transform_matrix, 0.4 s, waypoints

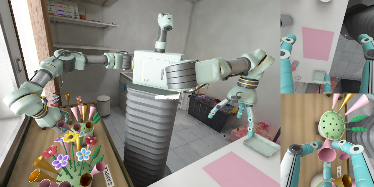R 473 -325 189, -59 -9 -80, -36 92 16, 27, tips 0 -22 146, 18 10 146, -19 11 146. L 254 401 325, 0 0 -100, 0 -100 0, 142, tips 0 82 147, 71 -41 147, -71 -41 147. Base. Camera 837 201 591, -87 -33 -36, -38 92 8
right matrix: -0.725 -0.361 -0.586 0.473 -0.383 0.919 -0.092 -0.325 0.572 0.158 -0.805 0.189; gripper: 0.027; thumb: 0.000 -0.022 0.146; index: 0.018 0.010 0.146; middle: -0.019 0.011 0.146
left matrix: 1.000 0.000 -0.002 0.254 0.000 -1.000 0.000 0.401 -0.002 0.000 -1.000 0.325; gripper: 0.142; thumb: 0.000 0.082 0.147; index: 0.071 -0.041 0.147; middle: -0.071 -0.041 0.147
base: 0.000 0.000 0.000

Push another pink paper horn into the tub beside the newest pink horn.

right matrix: -0.725 -0.361 -0.586 0.472 -0.383 0.919 -0.092 -0.326 0.572 0.158 -0.805 0.189; gripper: 0.039; thumb: 0.000 -0.029 0.146; index: 0.025 0.014 0.146; middle: -0.025 0.014 0.146
left matrix: 1.000 0.000 -0.001 0.254 0.000 -1.000 0.000 0.400 -0.001 0.000 -1.000 0.325
